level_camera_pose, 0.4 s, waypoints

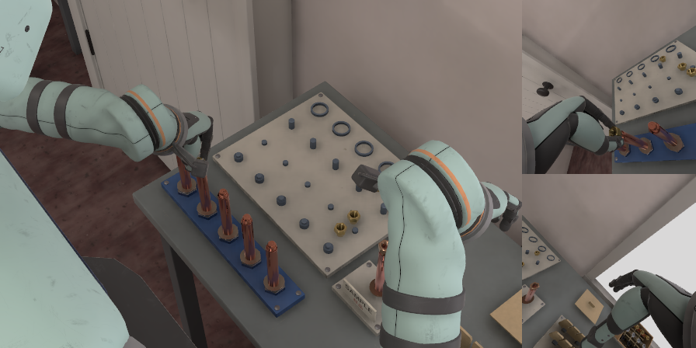R 190 729 488, 0 100 0, 80 0 60, 81, tips 13 -10 103, 18 89 104, 3 90 105. L -126 878 735, 0 100 1, -40 0 -91, 6, tips 13 -25 105, 13 -51 106, 6 -37 62. Base. Camera 998, -3 78 63, 100 4 0
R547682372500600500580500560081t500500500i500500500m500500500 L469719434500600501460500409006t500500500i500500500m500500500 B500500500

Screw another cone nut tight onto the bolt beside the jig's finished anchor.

L469720434499600500423499436000t501489496i502511496m500500495
